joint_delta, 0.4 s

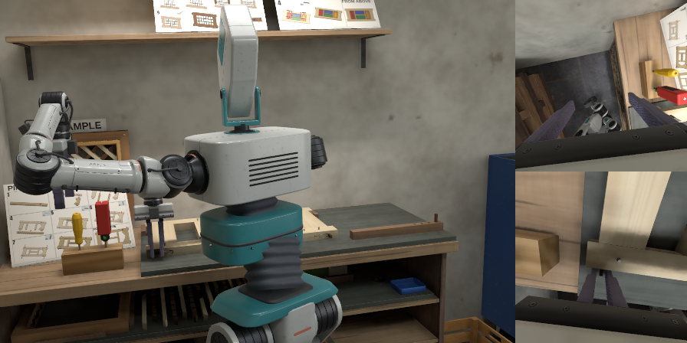R joints 73 -7 -81 62 -100 91 94, 435 108 41, -15 7 -99, -43 -90 0, 21. L joints 150 81 -119 110 -70 115 -87, 330 419 306, 0 0 -100, 88 -47 0, 128. Torso joints 333. Base. Camera -1072 835 620, 78 -60 -19, -62 -79 -4

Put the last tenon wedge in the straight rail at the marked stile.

R534524525550527540526500 B500500500
